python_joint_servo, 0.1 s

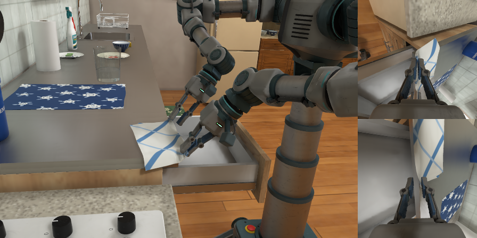R joints 89 16 -116 120 -147 73 27, 434 34 933, 60 20 -77, 78 2 62, 19. L joints 72 69 -100 135 -152 57 -8, 430 233 933, 60 -17 -78, 79 1 61, 2. Torso joints 421. Base. Camera 536 902 1290, -11 -92 -38, -99 11 4
right.servo_j([1.560, 0.273, -2.021, 2.100, -2.568, 1.276, 0.471])
right.gripper.move(0.019)
left.servo_j([1.257, 1.209, -1.745, 2.356, -2.656, 0.990, -0.133])
left.gripper.move(0.002)
torso.move(0.421)
base.move(0.000, 0.000, 0.000)

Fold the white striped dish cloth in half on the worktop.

right.servo_j([1.582, 0.283, -1.994, 2.116, -2.503, 1.275, 0.454])
right.gripper.move(0.023)
left.servo_j([1.256, 1.208, -1.745, 2.356, -2.658, 0.991, -0.132])
left.gripper.move(0.000)
